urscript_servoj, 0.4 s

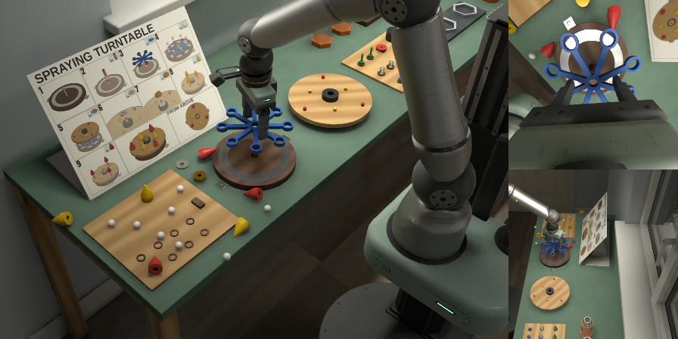R joints 61 15 -23 115 8 51 -65, 109 -427 114, 0 -1 -100, -38 -92 1, 72. Torso joints 356. Camera 882 282 978, -53 -49 -69, -68 73 1
servoj([1.0560, 0.2653, -0.4050, 2.0096, 0.1329, 0.8862, -1.1373])
rq_move(88)
set_torso([0.356])

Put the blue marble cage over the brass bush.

servoj([1.0541, 0.2824, -0.3968, 2.0335, 0.1471, 0.8490, -1.1391])
rq_move(97)
